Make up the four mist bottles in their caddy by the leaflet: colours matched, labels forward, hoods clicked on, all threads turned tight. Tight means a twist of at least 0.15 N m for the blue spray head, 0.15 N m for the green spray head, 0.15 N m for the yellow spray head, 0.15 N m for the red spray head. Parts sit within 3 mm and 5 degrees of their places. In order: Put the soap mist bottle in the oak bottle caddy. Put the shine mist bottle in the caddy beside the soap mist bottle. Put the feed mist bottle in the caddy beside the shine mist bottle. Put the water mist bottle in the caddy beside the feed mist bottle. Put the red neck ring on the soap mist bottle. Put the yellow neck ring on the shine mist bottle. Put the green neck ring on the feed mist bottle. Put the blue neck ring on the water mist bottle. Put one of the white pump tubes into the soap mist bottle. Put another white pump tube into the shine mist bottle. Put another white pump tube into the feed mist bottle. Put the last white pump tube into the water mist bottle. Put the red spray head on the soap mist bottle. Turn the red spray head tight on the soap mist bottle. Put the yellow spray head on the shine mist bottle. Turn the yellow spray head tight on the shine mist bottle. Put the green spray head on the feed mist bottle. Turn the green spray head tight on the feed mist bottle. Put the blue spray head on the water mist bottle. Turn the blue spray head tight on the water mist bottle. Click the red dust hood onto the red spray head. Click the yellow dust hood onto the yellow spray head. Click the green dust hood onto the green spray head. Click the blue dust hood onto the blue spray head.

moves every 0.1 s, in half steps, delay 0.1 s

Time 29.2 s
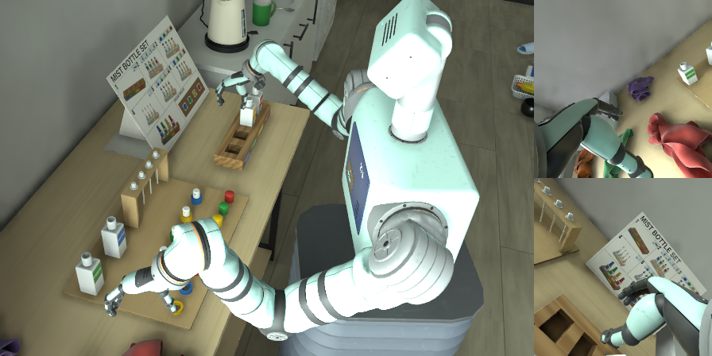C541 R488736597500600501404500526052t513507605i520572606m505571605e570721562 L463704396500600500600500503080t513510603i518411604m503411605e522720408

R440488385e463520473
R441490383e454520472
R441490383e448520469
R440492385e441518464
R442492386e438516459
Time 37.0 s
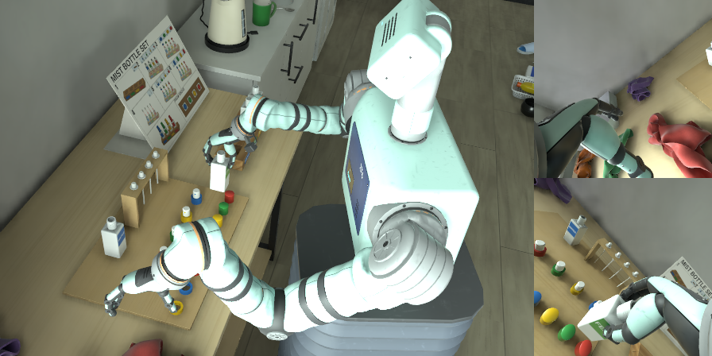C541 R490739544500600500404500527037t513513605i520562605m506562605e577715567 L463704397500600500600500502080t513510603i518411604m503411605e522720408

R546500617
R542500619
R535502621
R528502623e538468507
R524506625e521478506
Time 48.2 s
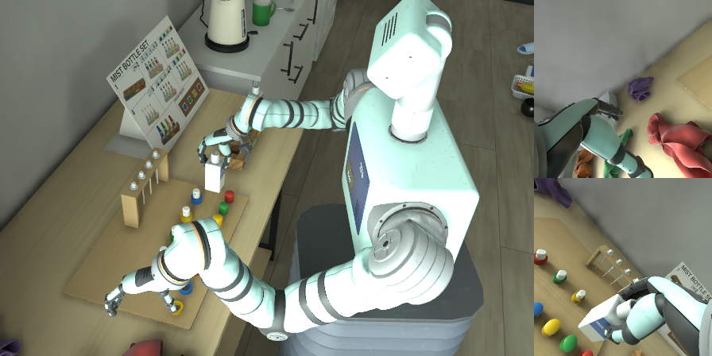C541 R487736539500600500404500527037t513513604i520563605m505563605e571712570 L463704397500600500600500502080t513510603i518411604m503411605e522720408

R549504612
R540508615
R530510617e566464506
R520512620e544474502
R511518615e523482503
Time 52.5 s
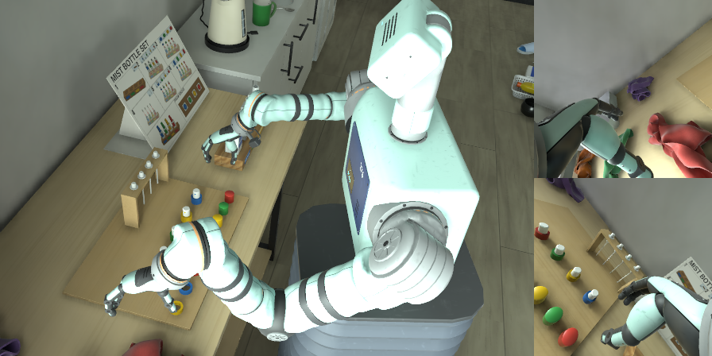C541 R486746541500600501401500511052t512507605i520571606m505571605e574715568 L463704397500600500600500503080t513510603i518411604m503411605e522720408

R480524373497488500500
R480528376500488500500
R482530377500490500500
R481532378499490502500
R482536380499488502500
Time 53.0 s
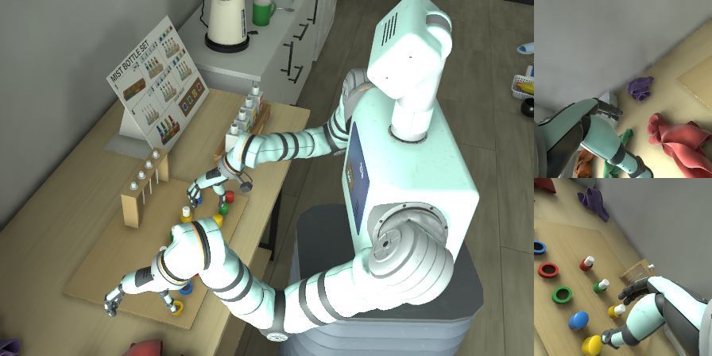C541 R480755506500600501400500501052t512507605i520571606m505571605e559729548 L462704397500600500600500503080t513510603i518411604m503411605e522720408

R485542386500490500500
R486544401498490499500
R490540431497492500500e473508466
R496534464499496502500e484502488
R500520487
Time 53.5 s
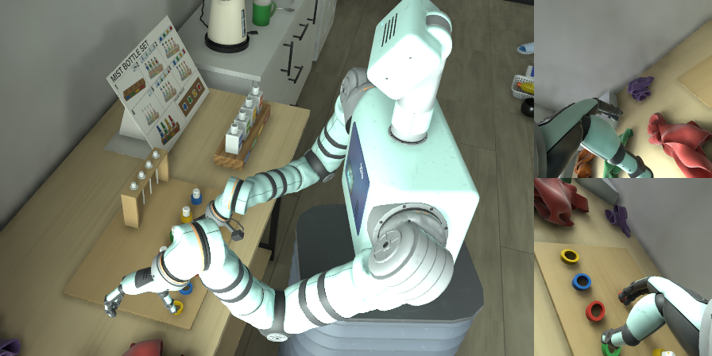C541 R476767480500600501400500492052t512507605i520571606m505571605e551734534 L462704396500600500600500503080t513510603i518411604m503411605e522720408

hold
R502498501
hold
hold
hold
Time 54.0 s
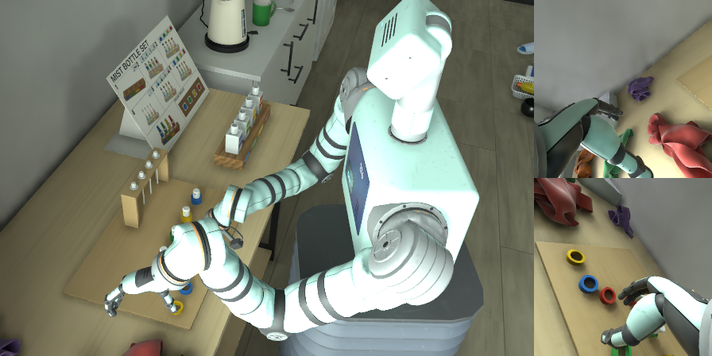C541 R476768480500600500400500492052t512507605i520571606m505571605e551734534 L463704396500600500600500503080t513510603i518411604m503411605e522720408

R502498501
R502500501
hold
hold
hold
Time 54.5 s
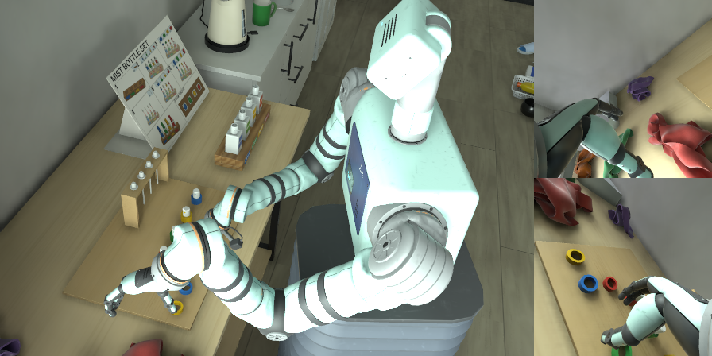C541 R476769480500600500400500492052t512507605i520571606m505571605e551734534 L463704396500600500600500503080t513510603i518411604m503411605e522720408

R488486493t500505500i500496500m500495500
R471478485500498500500
R450484473t500505500
R437494466i500499500
R448506472t501508499i500496499m500496499
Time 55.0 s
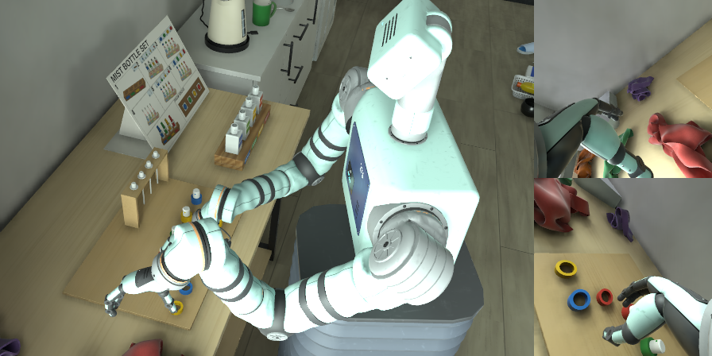C541 R465766475500600500400500491043t512512605i520568606m505567606e541733528 L463704396500600500600500503080t513510603i518411604m503411605e522720408

R470512484t500501500i500498500m500498500
R489506491i500499500m500501500
Rm500502500
hold
R502498501
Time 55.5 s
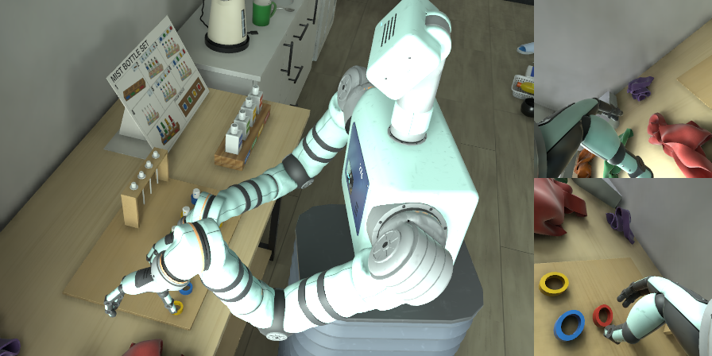C541 R461768472500600500400500491040t513513605i520566605m505566605e538732526 L463704396500600500600500503080t513510603i518411604m503411605e522720408

R501500498
R502510494
R504522488
R503524490
R502520494
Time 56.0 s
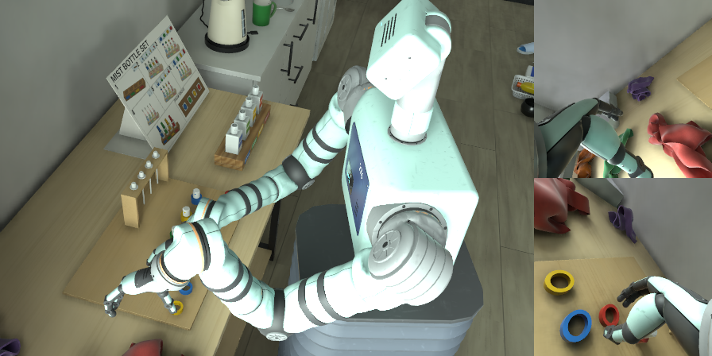C541 R461773471500600500400500491041t512513605i520566605m505566605e538732525 L463704396500600500600500503080t513510603i518411604m503411605e522720408

R504512498
R503502500
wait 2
Rt500503500i500497500m500498500
Rt500505500i500495500m500495500
Rt500505500i500495500
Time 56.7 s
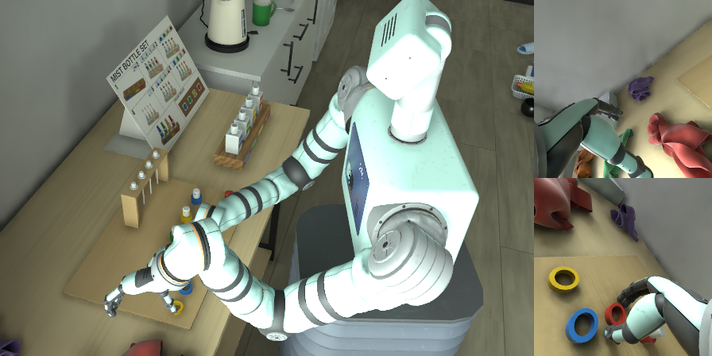C541 R461775470500600500400500491039t512514605i520565605m505566605e538732525 L463704396500600500600500503080t513510603i518411604m503411605e522720408

Rt500505500i500494500m500495500
Rt500505500i500494500m500495500
Rt500505500i500494500m500495500
Rt500499500i500499500m500495500
Rt500503499i500497499m500499500
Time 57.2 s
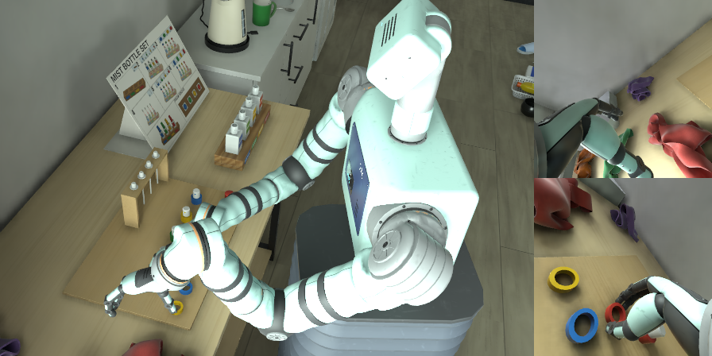C541 R461775470500600500400500491028t512518605i520558606m505559605e538732525 L463704396500600500600500503080t513510603i518411604m503411605e522720408

Rt501509498i499495499m500498499
Rt502516496i499493498m500496498
R502494501t502516496i499493498m500495498
R502470501500502500500i499492498m500494498e493496502
R502444504500504500500t501514497
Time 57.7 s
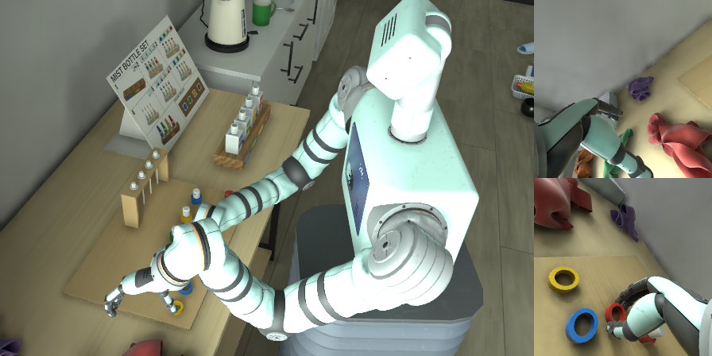C541 R461774470500600500400500492026t513520604i520558605m505558605e538732525 L463704396500600500600500503080t513510603i518411604m503411605e522720408

R509426527500508500500i499491498
R518420558500514500500
R526428587500516500500
R532442609500516500500e541502552
R536454620501516498500e544496560
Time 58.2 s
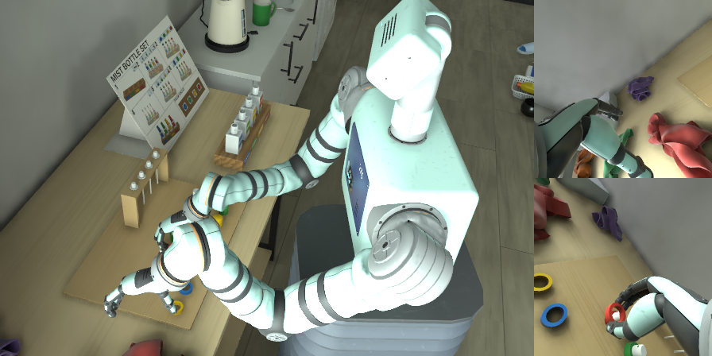C541 R465755485500600499400500502025t512520604i520558605m506558605e545733532 L463704396500600500600500503080t513510603i518411604m503411605e522720408

R535460624501516498500e550492559
R535466624501516498500e552488561
R537470625503518500500e555484563
R537474625503518500500
R537476625501516498500
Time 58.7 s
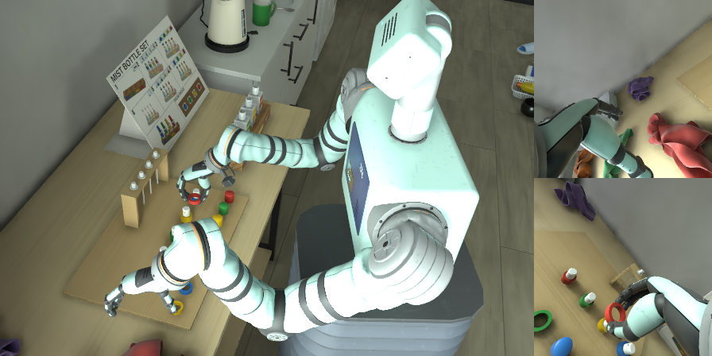C541 R475745519500600500402500517025t512520604i520557605m505558605e560729549 L463704396500600500600500503080t513510603i518411604m503411605e522720408

R538478626500516500500
R537480625502518501500t503514497
R537482625503518500500
R537484625501516498500
R537484625501516498500
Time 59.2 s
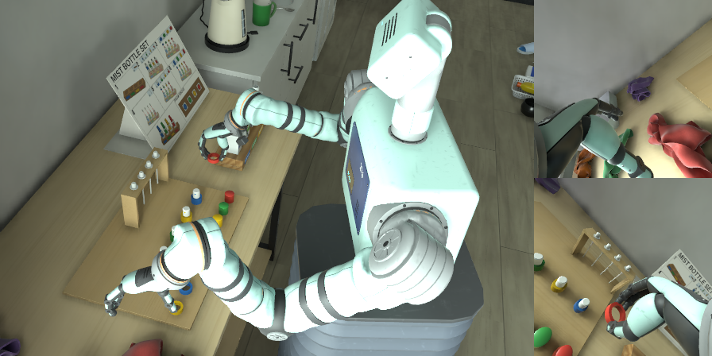C541 R484741554500600499405500532025t512520604i520558606m505557605e576719563 L463704397500600500600500503080t513510603i518411604m503411605e522720408

R538484624503518500500
R538486624502516501500
R538488624502516501500e529476515
R536490622503518500500e519480512
R535492624503518500500e510480513
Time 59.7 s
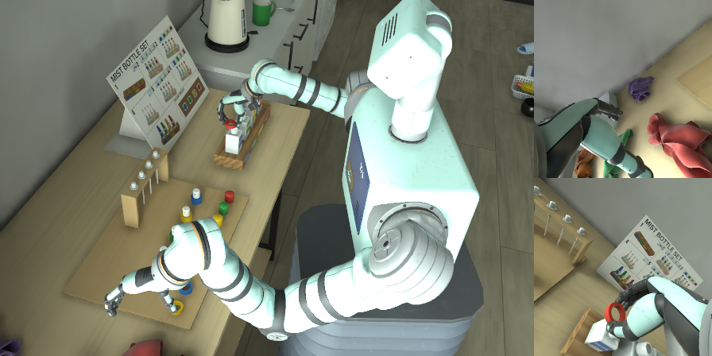C541 R494738589500600499411500547025t513520604i520558606m505557605e586711569 L463704397500600500600500503080t513510603i518411604m503411605e522720408

R537494625503516500500e503480515
R538496624501516498500e495482516
R538498624501516498500
R536500622503516500500
R536506617503516500500
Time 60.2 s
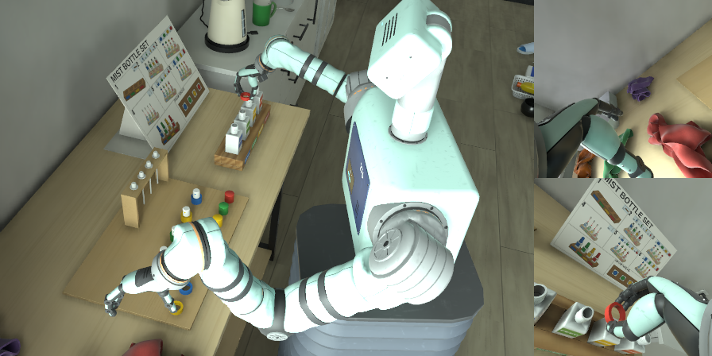C541 R504737624500600499419501559025t513520604i520558606m505557605e584704575 L463704397500600500600500503080t513510603i518411604m503411605e522720408

R532514606503516500500
R523522574503512500500
R513524538503506500500
R506514515503504500500
hold
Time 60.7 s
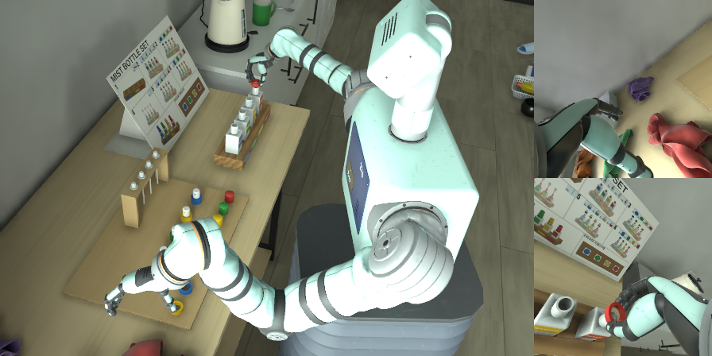C541 R510743646500600499426501567025t513520604i520558606m505557605e577702577 L463704397500600500600500503080t513510603i518411604m503411605e522720408

R501498496t502510498i499493499m500497499
hold
hold
hold
hold
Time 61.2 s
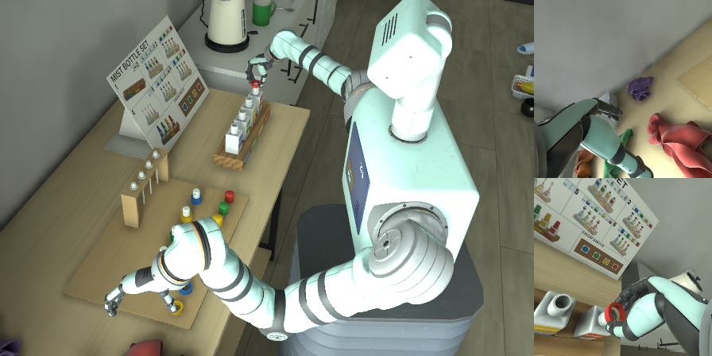C541 R509743646500600500426500568025t513520605i521558606m505557605e577702577 L463704397500600500600500503080t513510603i518411604m503411605e522720408

R501496496
hold
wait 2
R503496500499500502500
R505500504497500508500
R505504504497500508500
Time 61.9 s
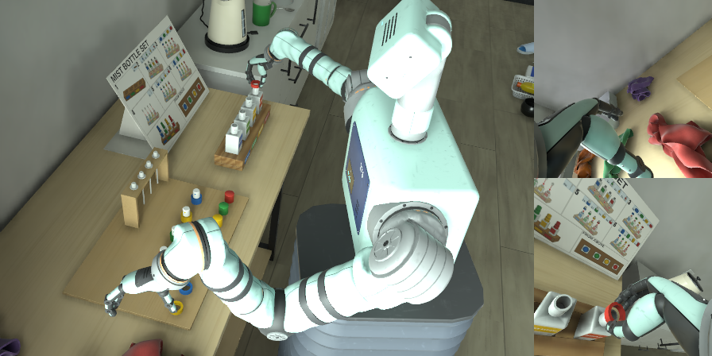C541 R509743646499600499426500568025t513520605i521558606m505557605e577702577 L463704397500600500600500503080t513510603i518411604m503411605e522720408

R506506499
R502506497
R502506497
R501508498
R501508498
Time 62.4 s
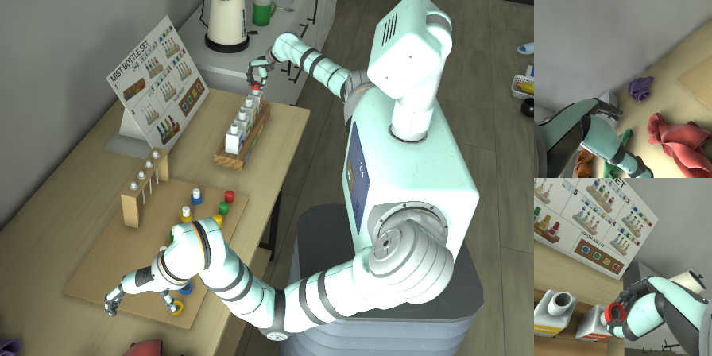C541 R510746646496600498426499568025t513520605i521558606m505557605e576704576 L463704397500600500600500503080t513510603i518411604m503411605e522720408

R502508497
R502506497
R501506498
R501508498
R504508498
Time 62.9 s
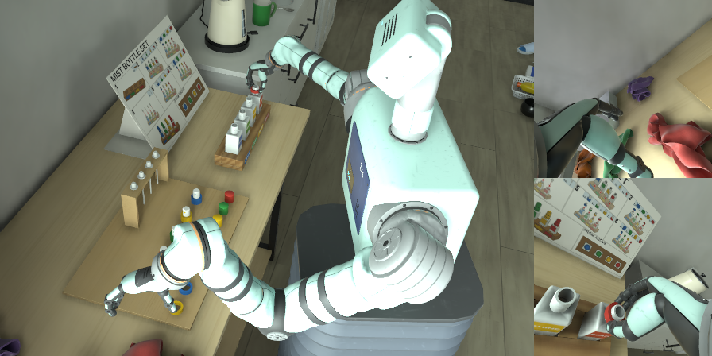C541 R510749646497600498426499568025t513520605i521558606m505557605e575705576 L463704397500600500600500503080t513510603i518411604m503411605e522720408

R502506497
R501504498
hold
Rt501511498i498492498
Rt501513497i498491497m500496499
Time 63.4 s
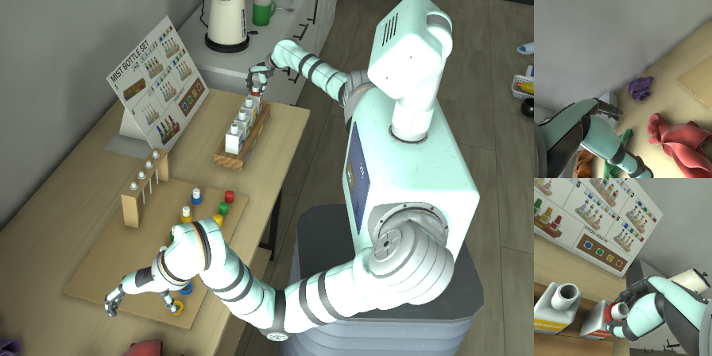C541 R510751646497600498426499568025t513520605i520558606m505557605e575705576 L463704396500600500600500503080t513510603i518411604m503411605e522720408

Rt501514497
Rt501507499i500496499m500498499
R501498498t501500500i501500500m500501500
R501496498t500499500i500501500
R504494498t500498500i500502500m500502500
R504480498t500498500i500502500m500502500
R502460497t500497500i500504500m500504500
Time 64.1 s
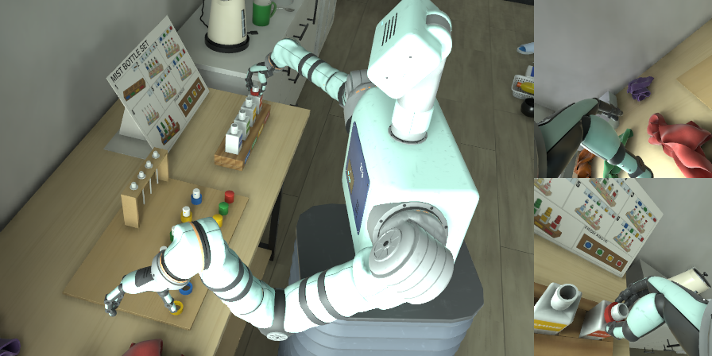C541 R510750646497600498426499568029t513518605i521560606m505559605e576704576 L462704397500600500600500503080t513510603i518411604m503411605e522720408

R499452479500496500500t500494500i500508500m500506500
R491454453500492500500t500495500i499506500
R483464421500490500500t500497500m500504500e534512486
R478476394500486500500e538522477
R475486379498482499500e537522476
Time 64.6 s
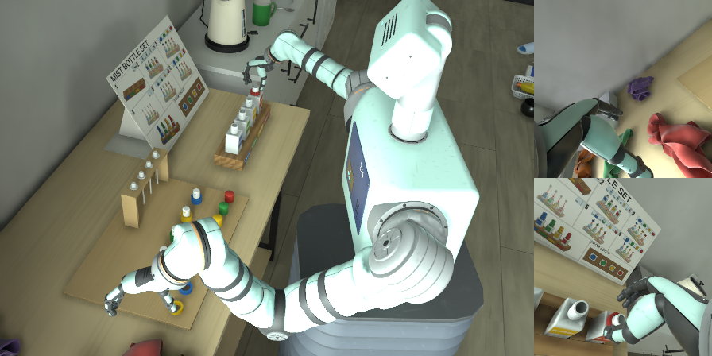C541 R507740634497600499422499563041t513512605i520567606m505566605e584706573 L463704397500600500600500503080t513510603i518411604m503411605e522720408

R474492373498482499500e528520477
R474496373497484500500i500499500
R473498372497482500500
R474498373497482500500
R474500373498482499500e498522480
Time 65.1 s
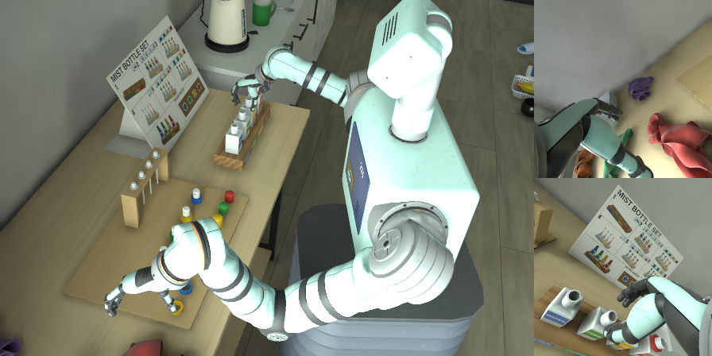C541 R500739600498600499413499550041t513512605i520566606m506566605e590711568 L463704397500600500600500503080t513510603i518411604m503411605e522720408

R473502372498482499500e488526480
R473502372497484500500e484526482
R474504373499484502500e476528482
R473506375500482500500e468530480
R473506375498482499500e460530476
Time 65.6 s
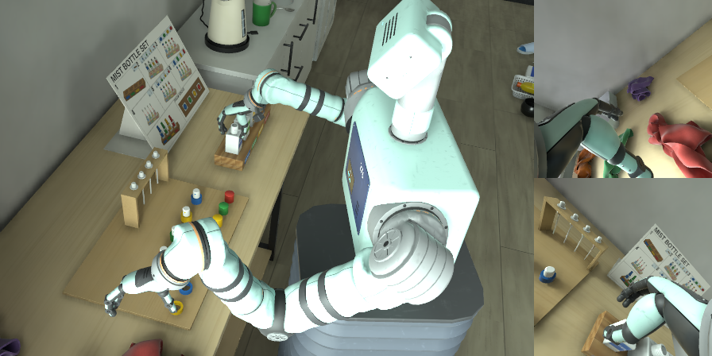C541 R492741565498600499407499536041t513512605i520566606m506566605e584719562 L463704397500600500600500503080t513510603i518411604m503411605e522720408

R473506372498482499500e454532472
R474508373500482500500e449536465
R474508373500484500500
R475508376498484499500
R475510376498482499500
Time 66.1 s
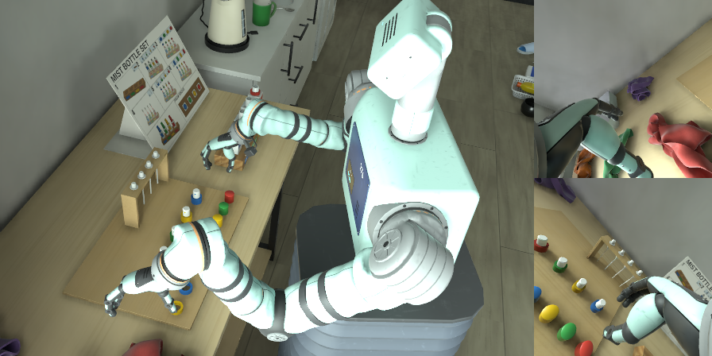C541 R485744531500600499402500521041t513512605i520566606m506566605e570728551 L463704397500600500600500503080t513510603i518411604m503411605e522720408

R475512376499482502500
R476514378499484502500
R476516378500484500500
R475518379500482500500
R475520379500482500500e447506444
